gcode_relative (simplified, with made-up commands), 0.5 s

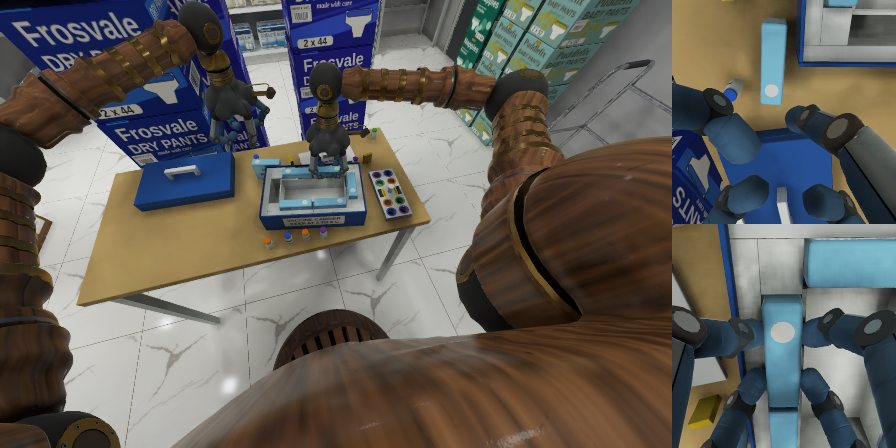R 621 -199 100, 0 1 -100, -45 89 1, 44, tips 0 -33 178, 31 -1 178, 0 31 178, -32 0 179. L 751 24 189, 0 0 -100, -88 -47 0, 26, tips 0 15 183, 34 0 132, 0 -30 138, -34 0 132. Base. Camera 101 -26 672, 47 -18 -87, -36 -93 0

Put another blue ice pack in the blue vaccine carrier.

T1 G91 G1 X0.5 Y0.4 Z-0.8 A0.0 B0.0 C0.0 S49.2
T1 M100 (thumb) 0.0 -7.3 1.8
T1 M100 (index) 12.1 2.3 4.9
T1 M100 (middle) 1.9 11.0 3.3
T1 M100 (ring) -11.4 -1.4 4.3
T2 G91 G1 X0.0 Y0.0 Z0.0 A0.0 B0.0 C0.0 S55.8
T2 M100 (thumb) 0.0 26.3 3.4
T2 M100 (middle) 0.0 -3.8 8.7
